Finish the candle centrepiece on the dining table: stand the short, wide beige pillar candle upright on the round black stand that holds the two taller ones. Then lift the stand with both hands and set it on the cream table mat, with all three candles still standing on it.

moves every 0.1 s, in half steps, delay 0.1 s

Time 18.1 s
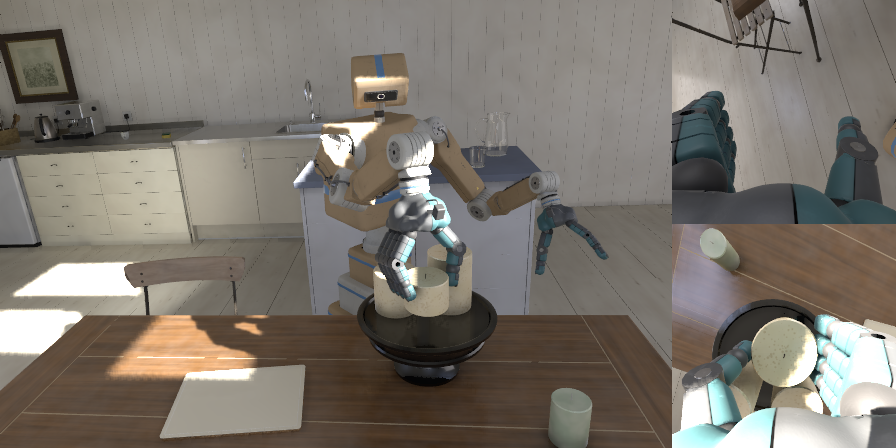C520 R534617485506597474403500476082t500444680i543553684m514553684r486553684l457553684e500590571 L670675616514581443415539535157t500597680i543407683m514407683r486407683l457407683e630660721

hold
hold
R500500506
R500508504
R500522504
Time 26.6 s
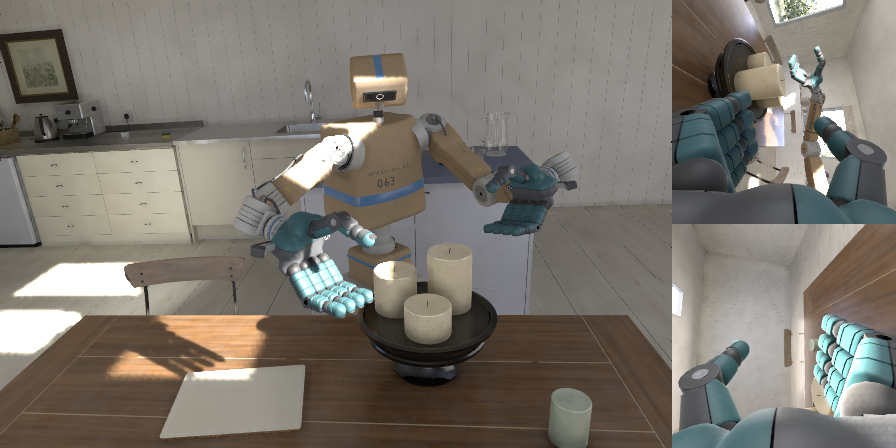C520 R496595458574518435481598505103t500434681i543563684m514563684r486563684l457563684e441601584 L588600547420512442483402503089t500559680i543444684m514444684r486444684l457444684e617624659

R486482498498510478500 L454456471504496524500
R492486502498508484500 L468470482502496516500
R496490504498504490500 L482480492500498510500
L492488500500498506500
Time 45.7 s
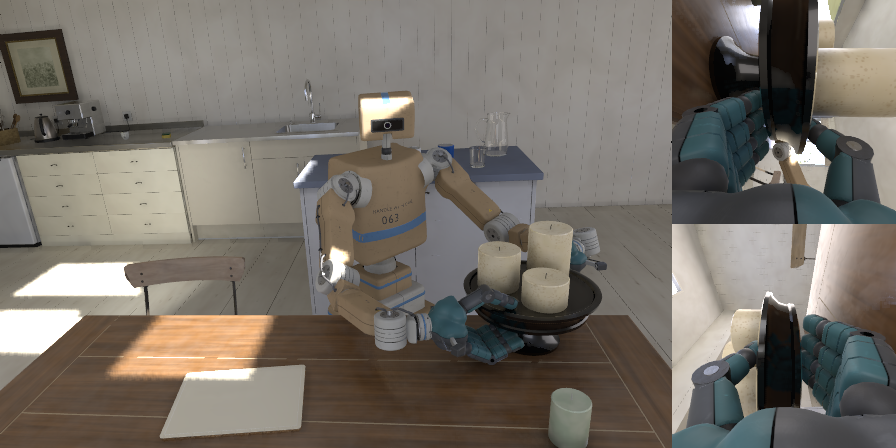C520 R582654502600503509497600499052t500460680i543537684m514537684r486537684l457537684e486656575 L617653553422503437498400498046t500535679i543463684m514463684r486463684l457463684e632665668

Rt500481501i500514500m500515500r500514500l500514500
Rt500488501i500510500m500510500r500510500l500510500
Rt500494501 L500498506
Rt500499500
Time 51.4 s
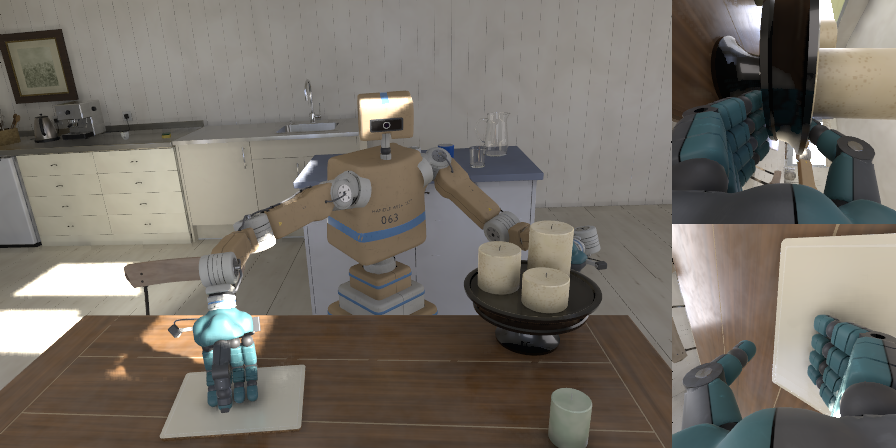C520 R428668469506585447491553584083t500444680i543552684m514552684r486552684l457552684e431622587 L618653553422505438497400495046t500535678i543464684m514464684r486464684l457464684e632664668

Ri500502500m500502500
Rr500502500l500502500
Ri500502500
R500498508m500502500
R502500508
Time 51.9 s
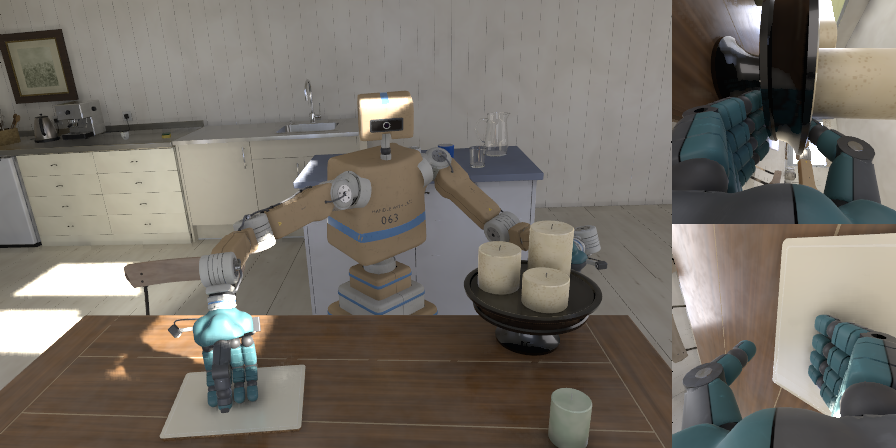C520 R428668469505584447491554584083t500444680i543553684m514553684r486553684l457553684e430622588 L618653553422505438497400496046t500535678i543464684m514464684r486464684l457464684e632665668

R504502508i500502500
R510502510r500502500
R516502512i500501500l500502500
R522504512
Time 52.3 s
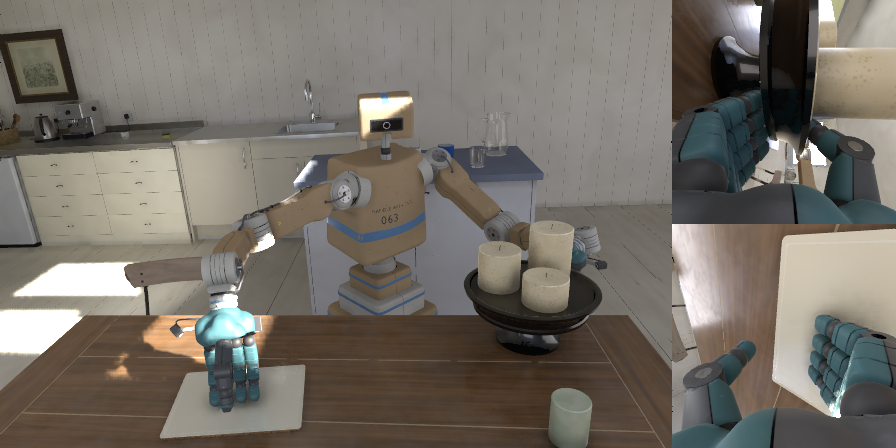C520 R429668470505584447491554584083t500444680i543553684m514553684r486553684l457553684e430622588 L618653553422505438497400496046t500535678i543464684m514464684r486464684l457464684e632665668

R526504514498498500500m500502500 L498494504
R528502513i500501500
R528502513
R528502511m500501500r500503500l500503500
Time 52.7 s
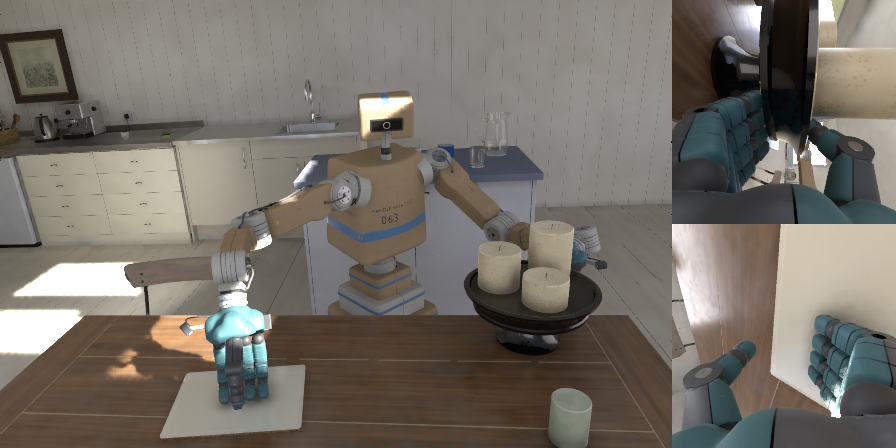C520 R435668471506584446490554584083t500444680i543553683m514553683r486553683l457553683e428621590 L618653553422505438497400496046t500535678i543464684m514464684r486464684l457464684e632665668

R528502513500498500500
R528504513
R526502512i500501500
R520502512
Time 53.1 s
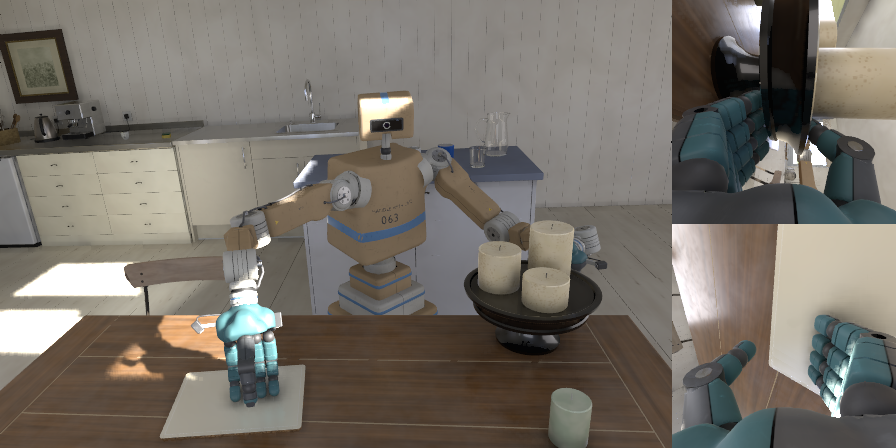C520 R441668472506585447489553584083t500444680i543552683m514552683r486552683l457552683e427620591 L618653553422505437497400496046t500535678i543464684m514464684r486464684l457464684e632665668

R514502510r500504500l500504500
hold
hold
hold
R508498506
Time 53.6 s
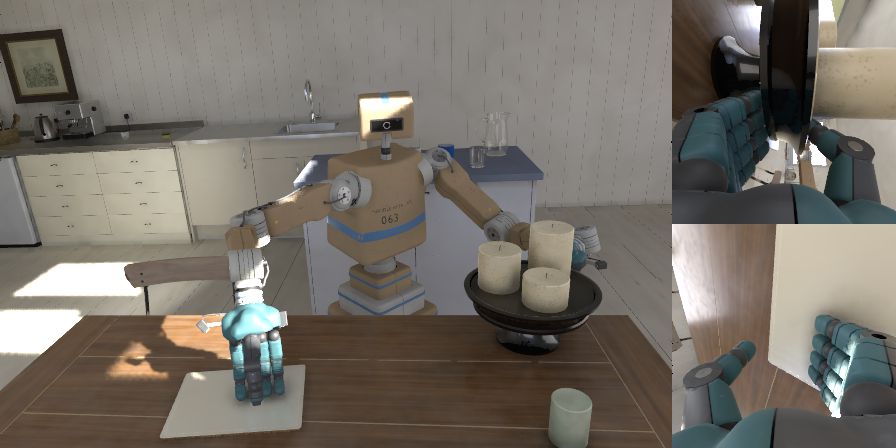C520 R443668473506584447489553584083t500444680i543553683m514553683r486553683l457553683e427620591 L618653553422505437497400496046t500535678i543464684m514464684r486464684l457464684e632665668

R518494506
R534490507498500500500r500504500l500504500
R548486507 L500494504
R560482507r500500501l500501500
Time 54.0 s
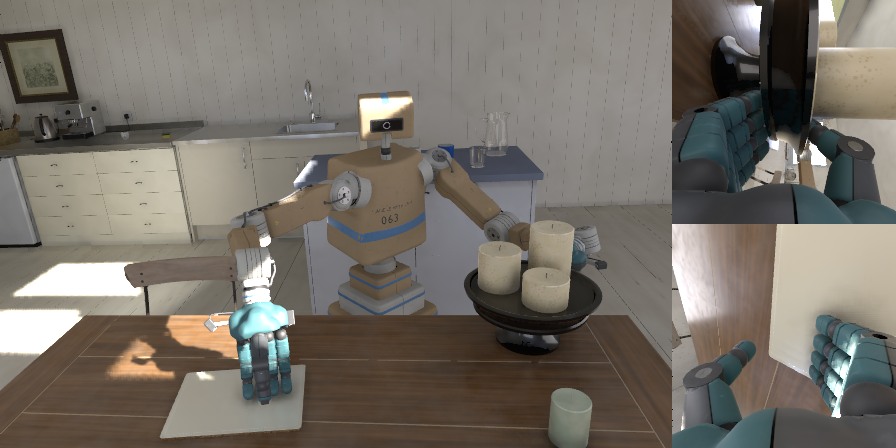C520 R450667473507584447489554584085t500444680i543555683m514555683r486555683l457555683e428621590 L618653553422505437497400496046t500535678i543464684m514464684r486464684l457464684e632665668

R568484507r500499500l500499500
R572488505
R570492505r500499500l500499500
R562496505 L498494504
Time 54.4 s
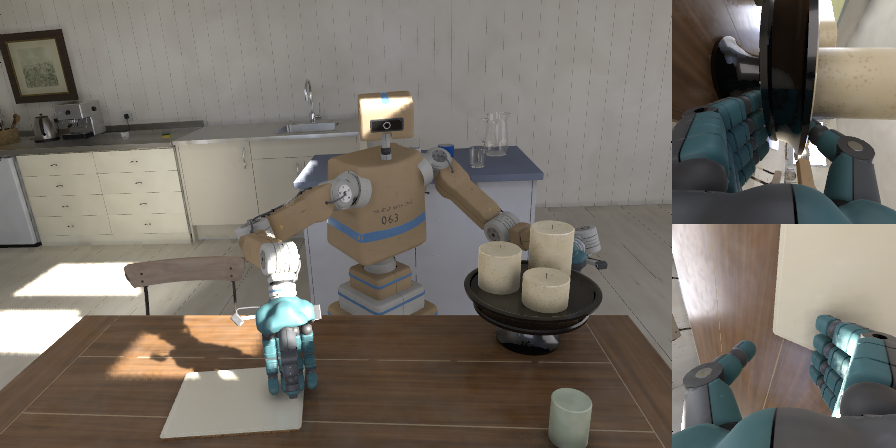C520 R463665473506584447489554584084t500444680i543554683m514554683r486554683l457554683e431625587 L618653553422505438497400496046t500535678i543464684m514464684r486464684l457464684e632665668

R556498505
R550498505
R544500505
R536502505
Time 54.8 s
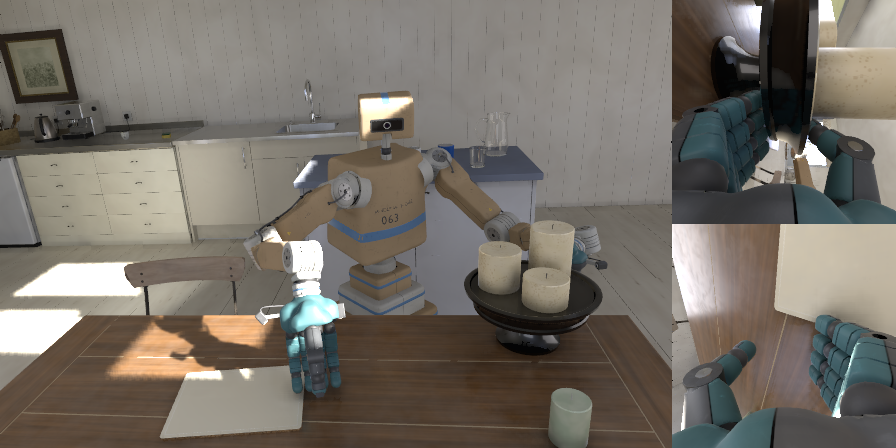C520 R475665473506584446489554584084t500444680i543554683m514554683r486554683l457554683e438631583 L618653553422505437497400496046t500535678i543464684m514464684r486464684l457464684e632665668

R532504503
R526504504
R518506506
R508504506
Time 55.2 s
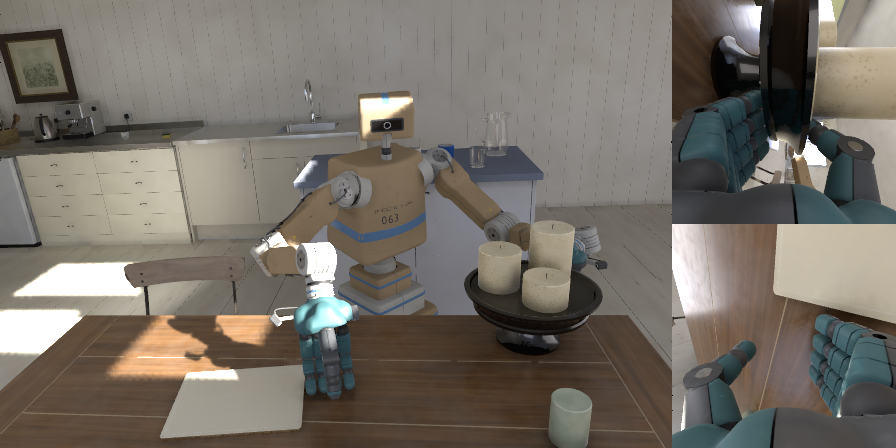C520 R482667473506584446489554584084t500444680i543554683m514554683r486554683l457554683e442636581 L618653553422505437497400496046t500535678i543464684m514464684r486464684l457464684e632665668

R502502504
hold
hold
R498496504
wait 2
R500498504
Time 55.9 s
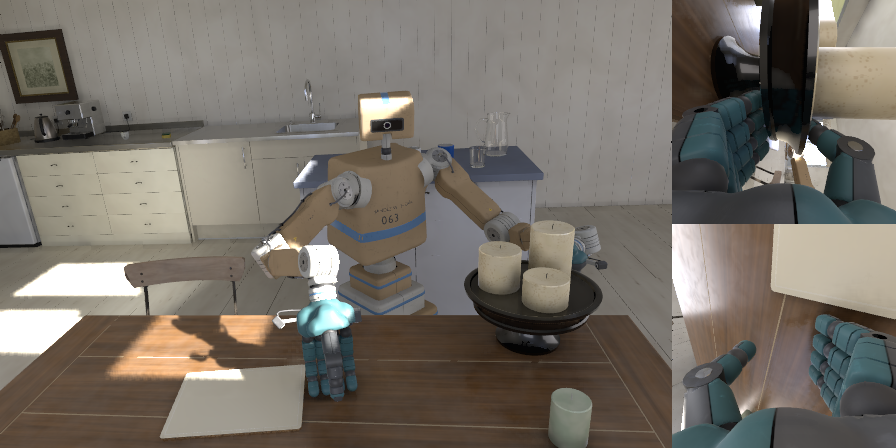C520 R483669473506584446489554584084t500444680i543554683m514554683r486554683l457554683e443637581 L618653553422505437497400496046t500535678i543464684m514464684r486464684l457464684e632665668

R498500504
R500496504 L498490504500500500500
hold
hold
hold
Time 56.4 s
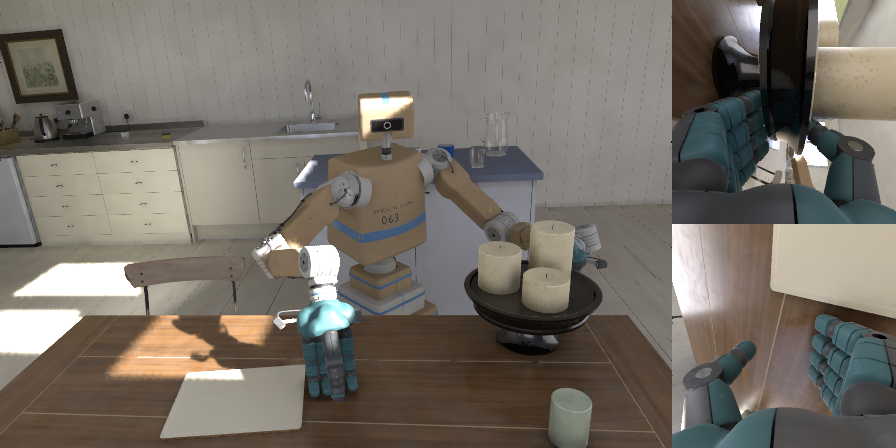C520 R483669473507584447489554584084t500444680i543553683m514553683r486553683l457553683e443637581 L618653553422507438496400495046t500535678i543463684m514463684r486463684l457463684e632664668

hold
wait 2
R494494504498500498500
R488494504
R486494504500500498500
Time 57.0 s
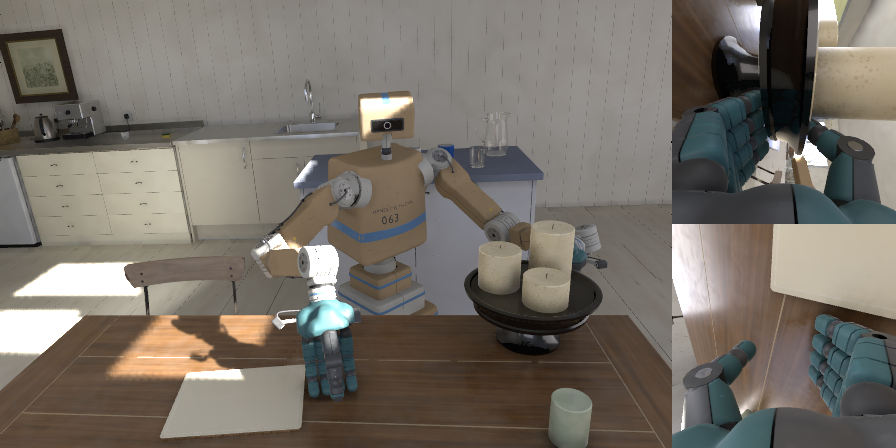C520 R482669473507584446490554583084t500444680i543553683m514553683r486553683l457553683e442637581 L618653553422506438496400495046t500535678i543463684m514463684r486463684l457463684e632665668

R488496504
R488496504
R486496504
R486496504
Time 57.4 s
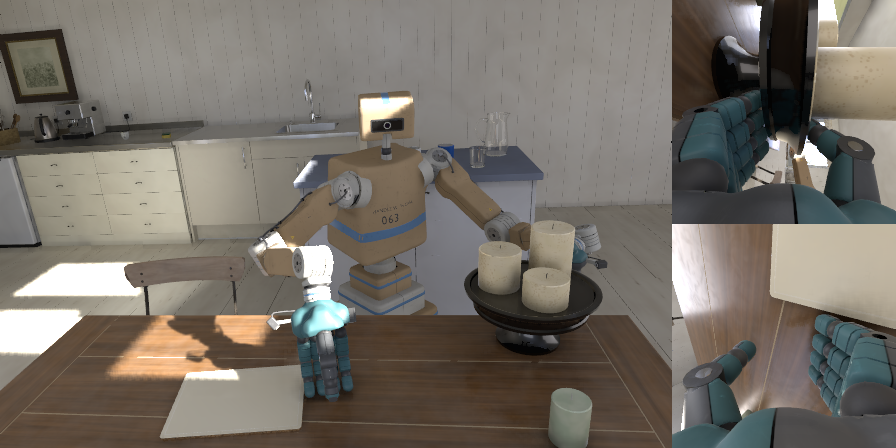C520 R480669473508584447490554584084t500444680i543553683m514553683r486553683l457553683e440635582 L618653553422506437496400495046t500535678i543463684m514463684r486463684l457463684e632665668

R486496504
R488496504
R486496504
R486496504 Lt500479494i500513497m500513497r500513497
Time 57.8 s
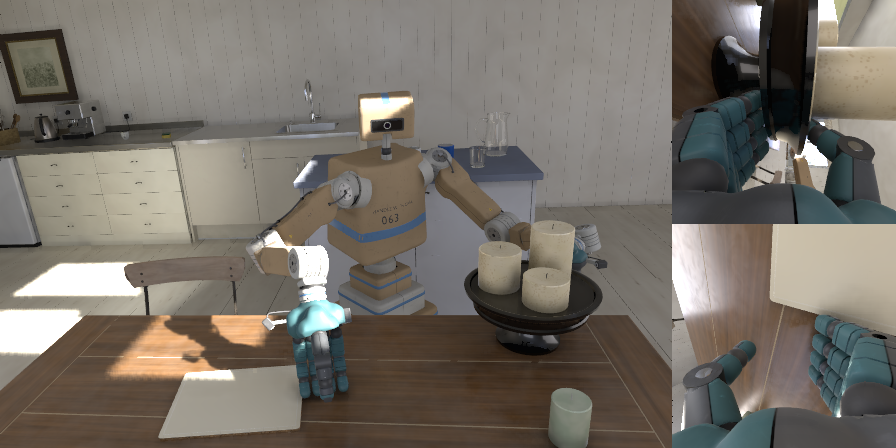C520 R477669473508584447490554584084t500444680i543553683m514553683r486553683l457553683e438634583 L618653553422506437496400495046t500535678i543463684m514463684r486463684l457463684e632665668

R486496504
R486496504
R486496504
R490496504
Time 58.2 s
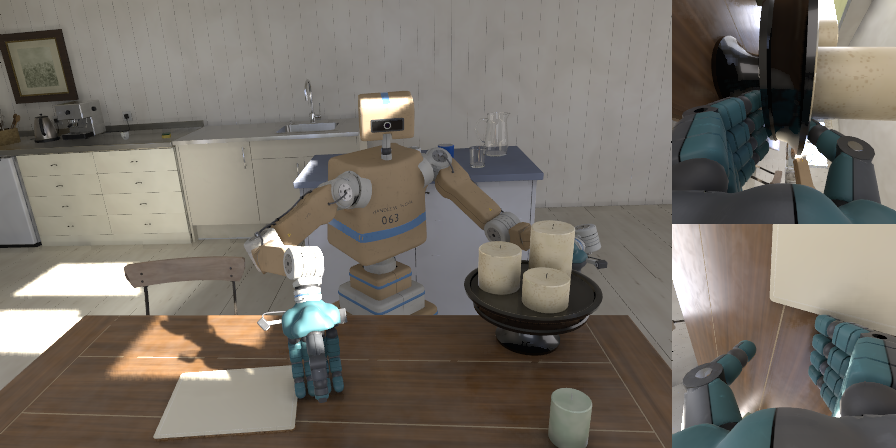C520 R475669473508584447490554584084t500444680i543553683m514553683r486553683l457553683e437633584 L618653553422506438496400495046t500534678i543463684m514463684r486463684l457463684e632665668

hold
hold
R498490502t500498500i500501500m500502500r500502500l500502500 L500494504
R500484502t500492500i500508500m500507500r500507500l500507500
R496472498498502500500t500487500i500514500m500513500r500513500l500513500
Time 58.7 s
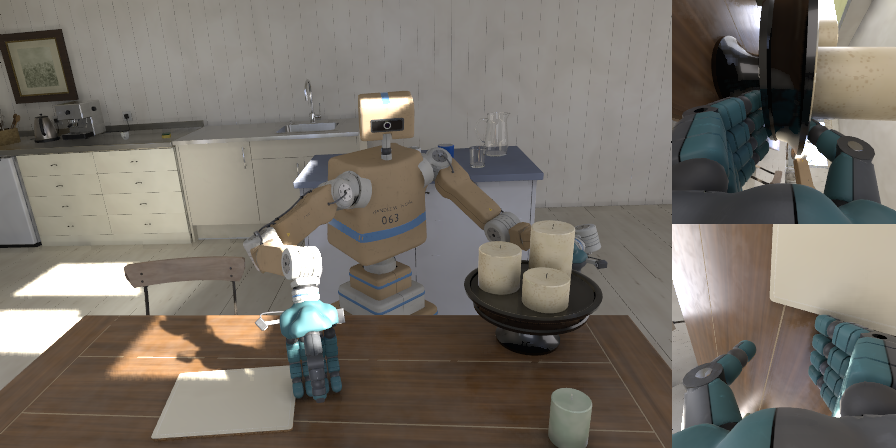C520 R474669473508584447490554584084t500444680i543553683m514553683r486553683l457553683e437632584 L618653553422506438496400495046t500534678i543463684m514463684r486463684l457463684e632665668

R486462494498506500500t500483500i500517500m500517500r500517500l500517500 L500496506
R466460489496512502500t500480500i500518500m500518500r500518500l500518500
R444464487494520502500t500481500i500515500m500515500r500515500l500515500
R424474485494524502500i500511500m500511500r500511500l500511500 L498498504
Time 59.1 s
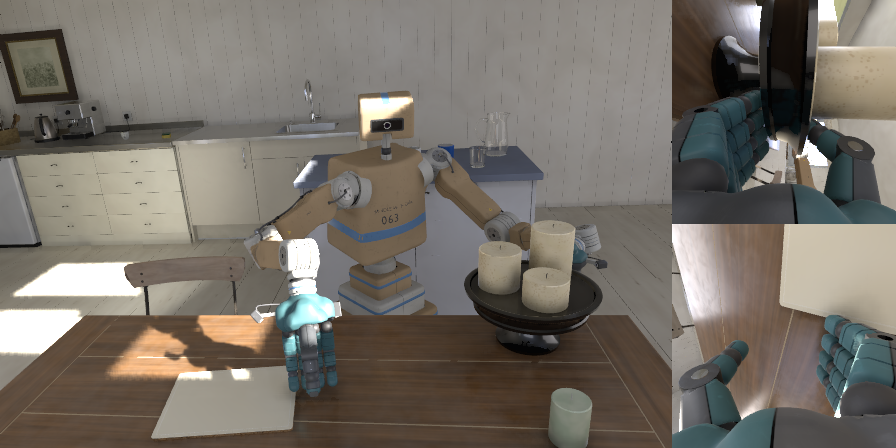C520 R469662471503583445495555583120t500427681i543572684m514572684r486572684l457572684e438629583 L618653553422506438496400495046t500535678i543463684m514463684r486463684l457463684e632665668

R412480486494526504500t500491499
R404486490492526504500
R402488492492526506500
R400490496492526506500i500501500m500501500r500501500l500501500
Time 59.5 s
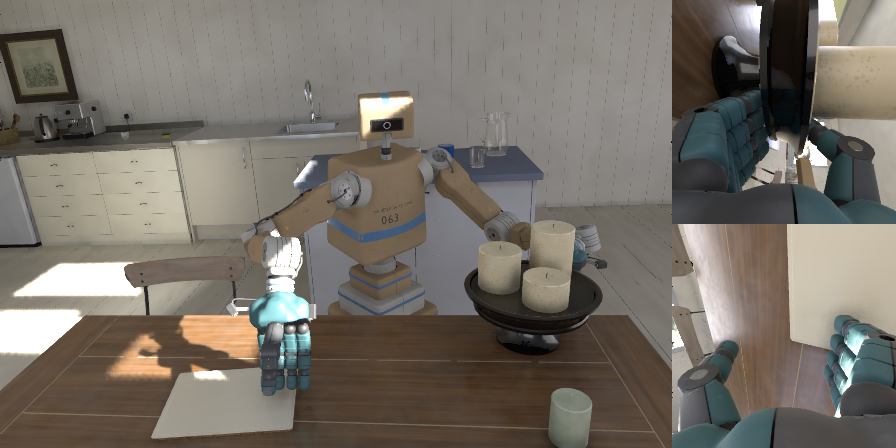C520 R449659467490581442510559580138t500417681i543581684m514581684r486581684l457581684e435625584 L618653553422506437496400495046t500535678i543463684m514463684r486463684l457463684e632665668

R402490498490526506500 L500498504
R400490502488526506500
R400486504488524506500
R400486508490524508500
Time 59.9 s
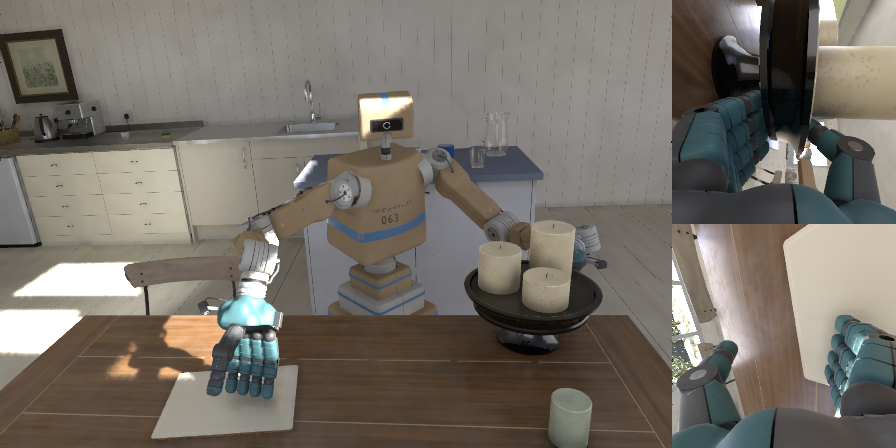C520 R427657465476576440522565573140t500416680i543581684m514581684r486581684l457581684e431622587 L618653553422506437496400495046t500535678i543464684m514463684r486463684l457464684e632665668

R402486510490524508500
R402486512488522508500
R402484516486522510500
R402482520486522510500
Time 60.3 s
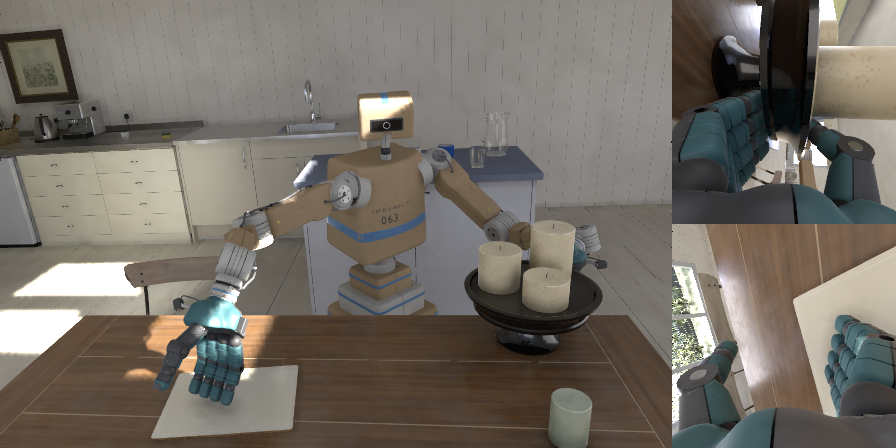C520 R405655466462569439530572563140t500416680i543581684m514581684r486581684l457581684e427619590 L618653553422506437496400495046t500535678i543464684m514464684r486464684l457464684e632664668

R404482520488520510500
R406482522488520510500
R412488524486518510500
R424492523488514510500
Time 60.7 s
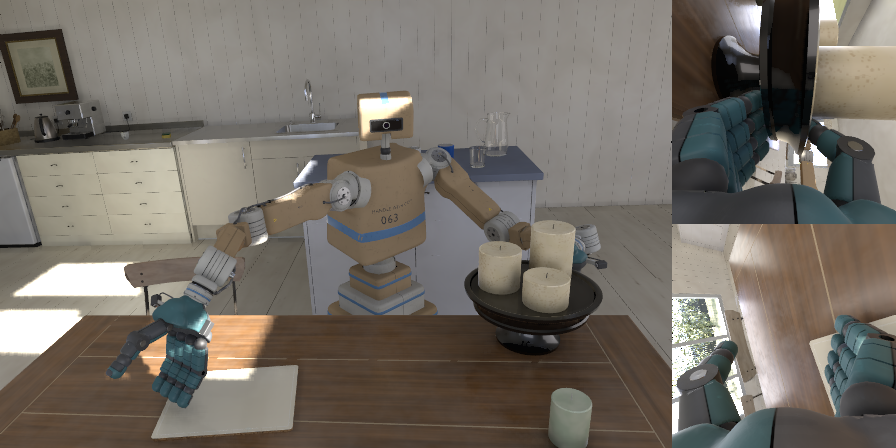C520 R384652469448561440533579551140t500416680i543581684m514581684r486581684l457581684e425617593 L618653553422506437496400495046t500535678i543464684m514464684r486464684l457464684e632664668

R434498523490512510500
R450506519492510508500
R462514517494506506500
R478516514496504504500
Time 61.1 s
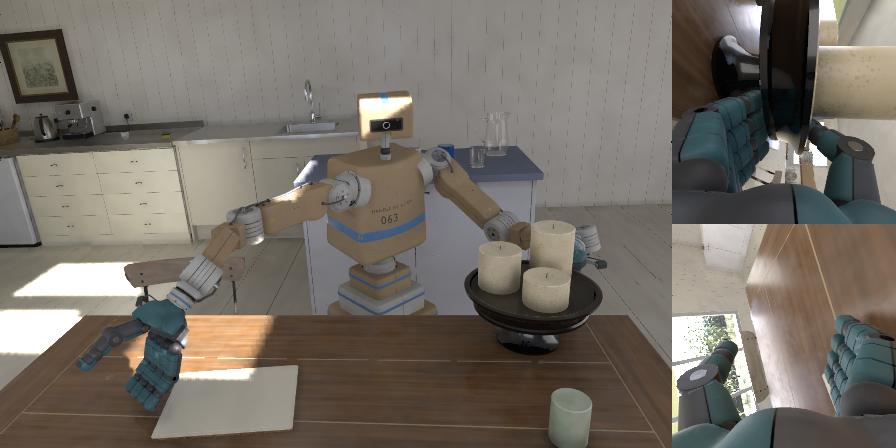C520 R371654472440553441532584543140t500416680i543581684m514581684r486581684l457581684e423619594 L618653553422506437496400495046t500535678i543464684m514464684r486464684l457464684e632664668

R488514512
R498508510
R500502508
hold
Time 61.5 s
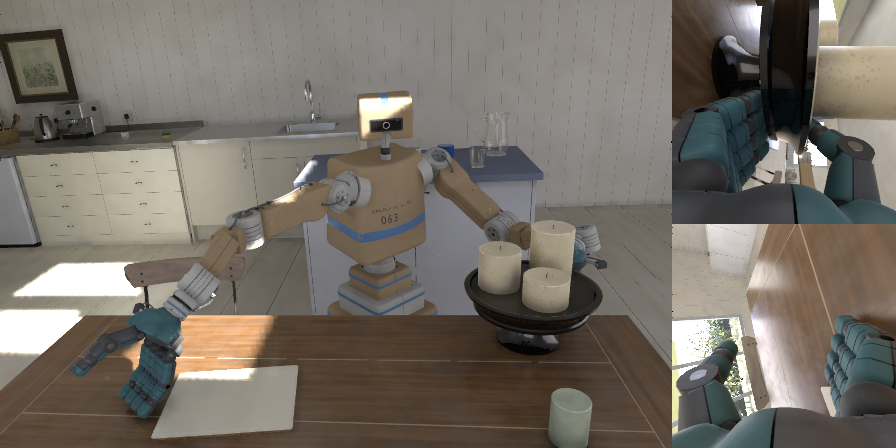C520 R368657472438552441532585542140t500416680i543581684m514581684r486581684l457581684e423621594 L618653553422506437496400495046t500535678i543464684m514464684r486464684l457464684e632664668

R500496508
hold
R502494508498500500500
hold
hold
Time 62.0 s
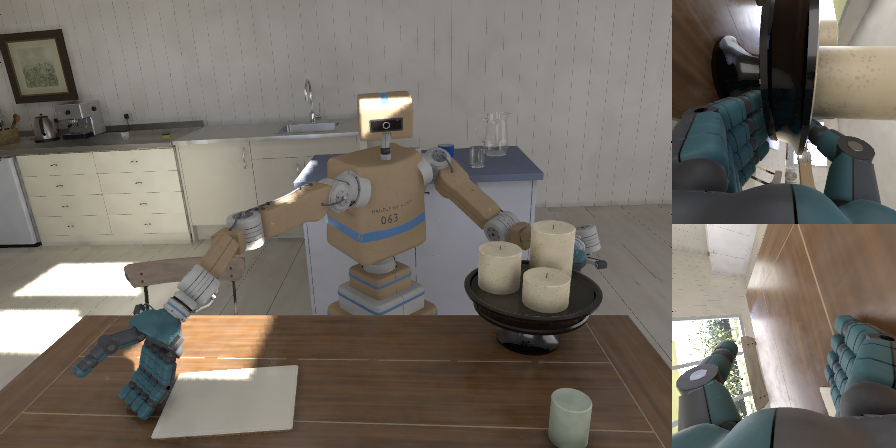C520 R368658472438552441532585541140t500416680i543581684m514581684r486581684l457581684e423621595 L618653553422506437496400495046t500535678i543464684m514464684r486464684l457464684e632664668

hold
R500498508
R500502508
R502506508500500500500
R506506508502500500500
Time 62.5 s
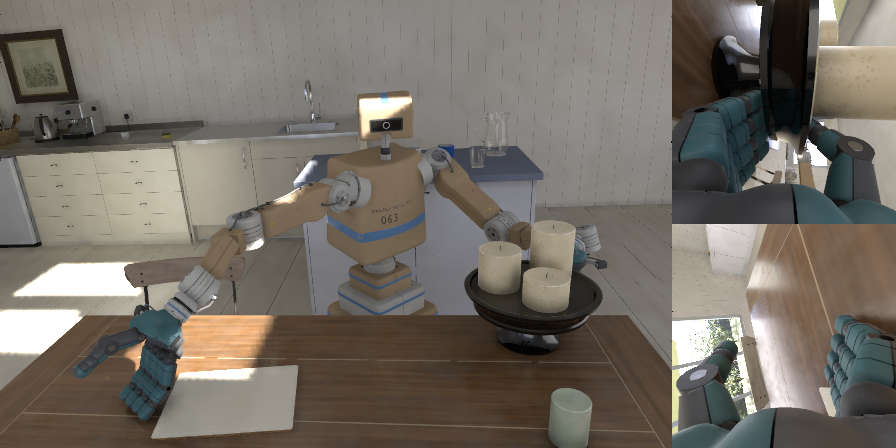C520 R368659472438551441532585541140t500416680i543581684m514581684r486581684l457581684e423622595 L618653553422506437496400495046t500535678i543464684m514464684r486464684l457464684e632664668

R510506508504498498500
R516506510506498496500
R522504510506498492500l500502499
R528504509508496492500l500503499
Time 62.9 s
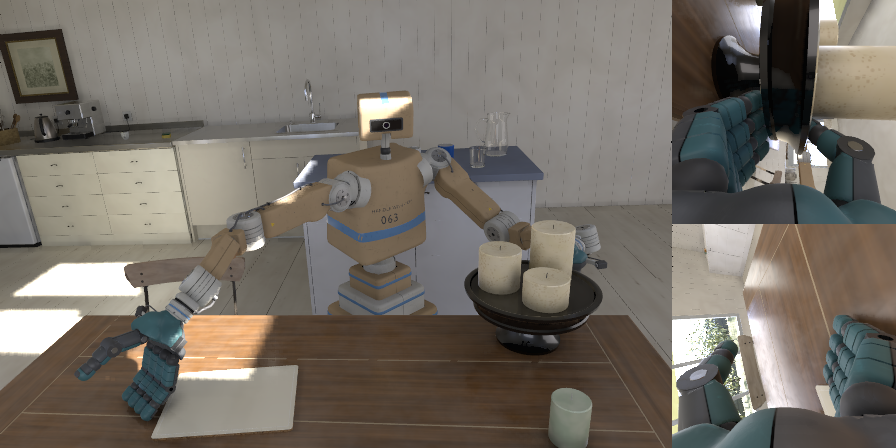C520 R371660473440554442533584544137t500416680i543579684m514579684r486579684l457579684e423621594 L618653553422506437496400495046t500535678i543464684m514464684r486464684l457464684e632664668

R536504509510494490500l500504499
R544504509512492488500
R554504509514490488500l500505498
R562504509516490488500
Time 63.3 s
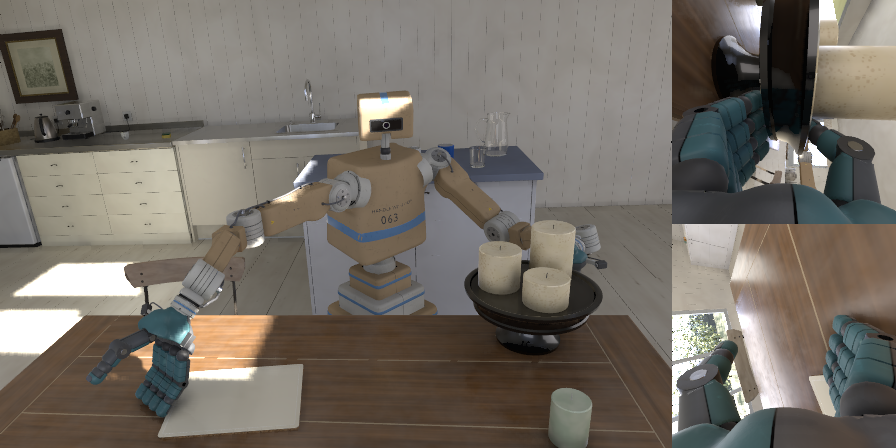C520 R379661473447563443537577552137t500416680i543579684m514579684r486579684l457579684e424619594 L618653553422506437496400495046t500535678i543464684m514464684r486464684l457464684e632664668

R566502511516490488500l500506498
R568502511514488488500
R566500511512488490500
R564498511512488490500l500505498
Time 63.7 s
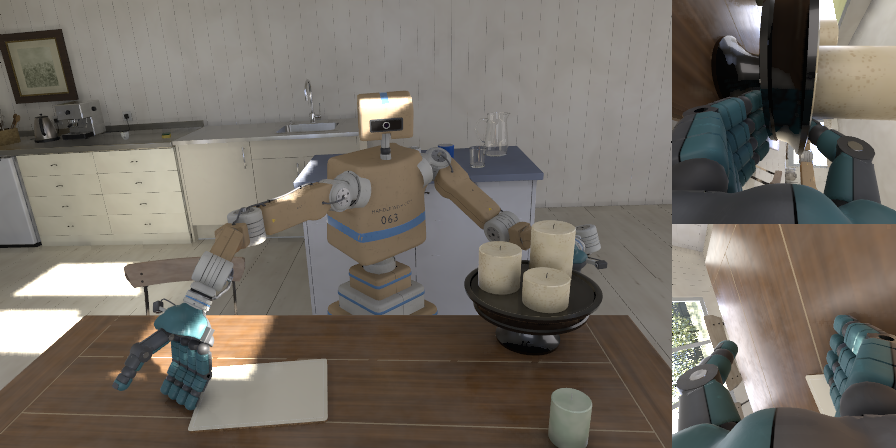C520 R393662474457573447538568563139t500416680i543580684m514580684r486580684l457580684e425618593 L618653553422506437496400495046t500535678i543464684m514464684r486464684l457464684e632664668

R564496511510488492500l500505498
R564496513508488494500
R562494513508490494500
R560496513508490494500
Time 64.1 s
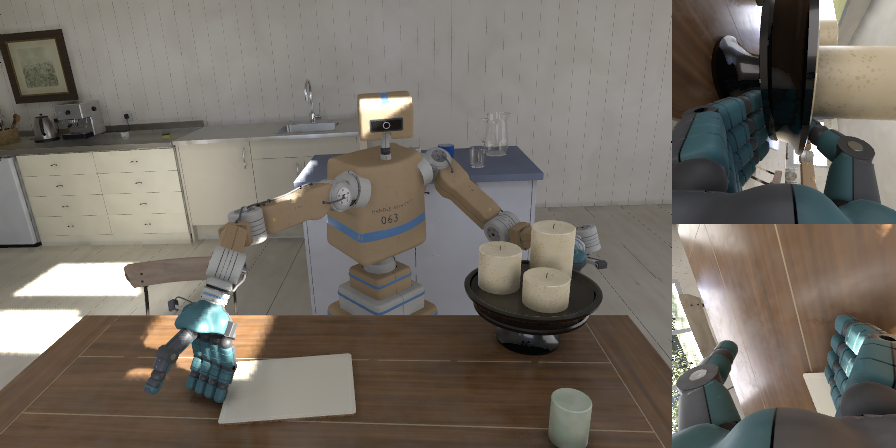C520 R405663475465578449536562570140t500416680i543582683m514582683r486582683l457582683e425617592 L618653553422506437496400495046t500535678i543464684m514464684r486464684l457464684e632664668

R562500513506488494500
R562504515506488496500l500503499
R556500513504490496500
R548496511502492496500l500502499
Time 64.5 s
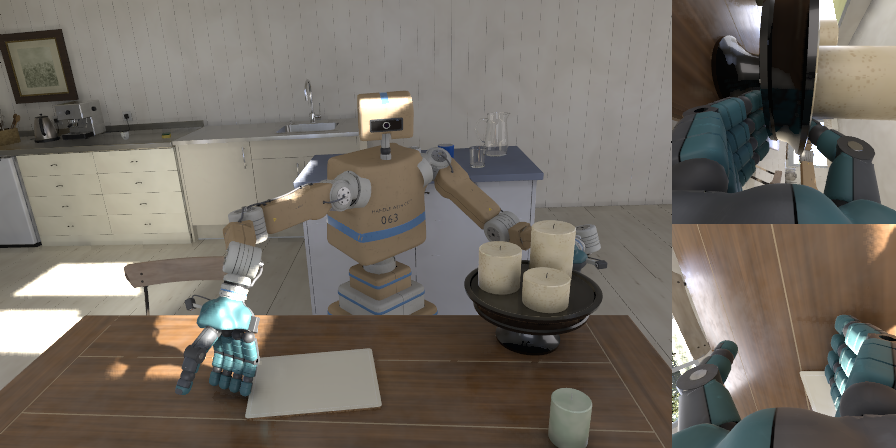C520 R419663476471582451532557576140t500416680i543582683m514582683r486582683l457582683e426617592 L618653553422506437496400495046t500535678i543464684m514464684r486464684l457464684e632664668

R534492509502494498500l500501499
R520494508
R508496508500498498500
Rl500501500
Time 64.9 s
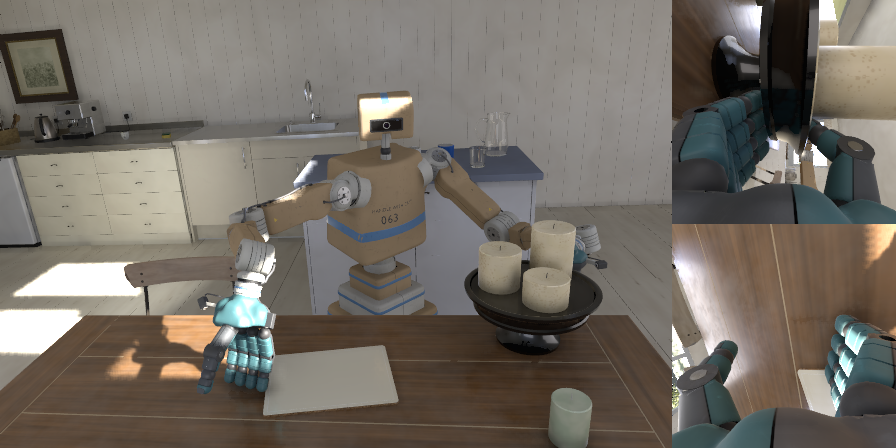C520 R427663477474583451529555578140t500416680i543582683m514582683r486582683l457582683e426618591 L618653553422506437496400495046t500535678i543464684m514464684r486464684l457464684e632664668

hold
Rl500501500
Rl500500499
R502496506l500500499
R508496506500500498500
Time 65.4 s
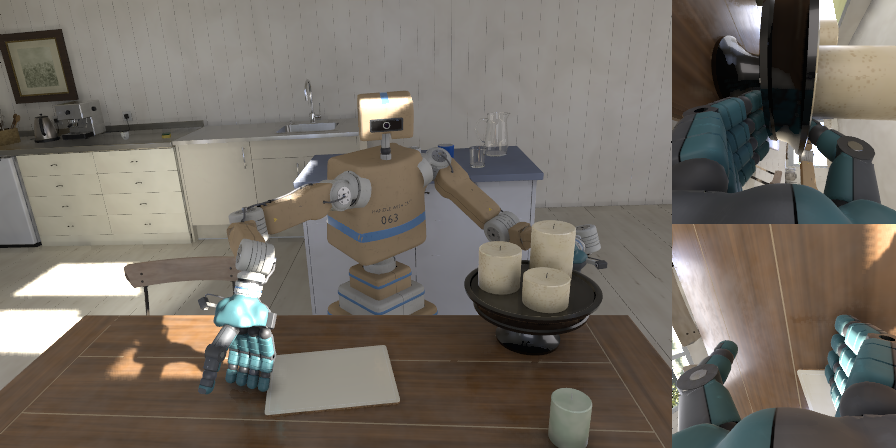C520 R427663477475584451529555578140t500416680i543582684m514582684r486582684l457582684e426618591 L618653553422506437496400495046t500535678i543464684m514464684r486464684l457464684e632664668

R522498508502498498500l500500499
R534500511502494498500l500500499
R548500513502492500500
R556498513502490500500
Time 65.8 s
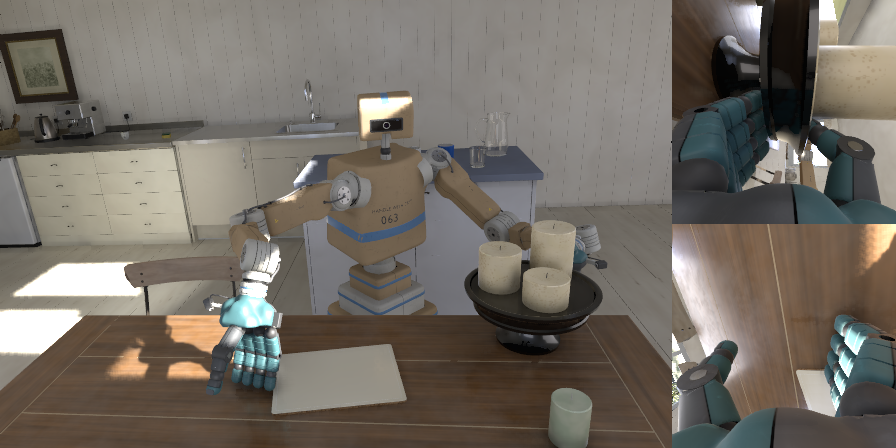C520 R433664478478585452527553580139t500416680i543581684m514581684r486581684l457581684e427619590 L618653553422506437496400495046t500535678i543464684m514464684r486464684l457464684e632664668

R562496513502490498500l500501500
R562496515500490498500
R562496515500490498500
R560496515500490498500
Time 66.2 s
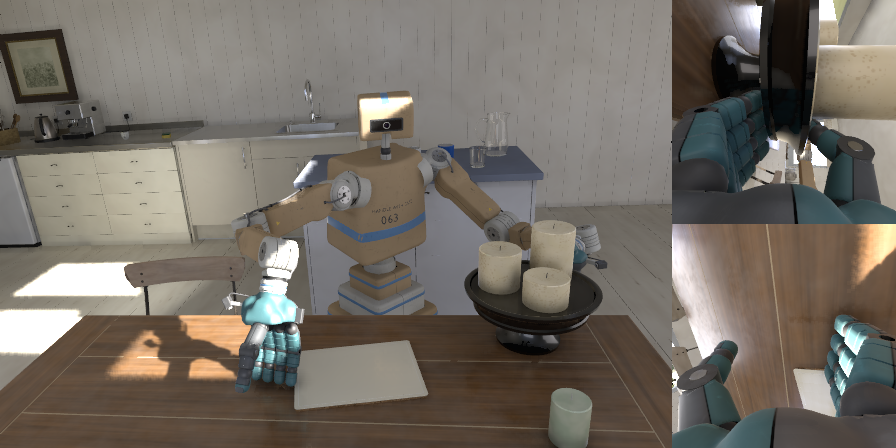C520 R445664480481585451522552582140t500416680i543581684m514581684r486581684l457581684e428621589 L618653553422506437496400495046t500535678i543464684m514464684r486464684l457464684e632664668

R562496513500490498500
R562496515500490498500
R562496515500490500500
R560496515500490500500
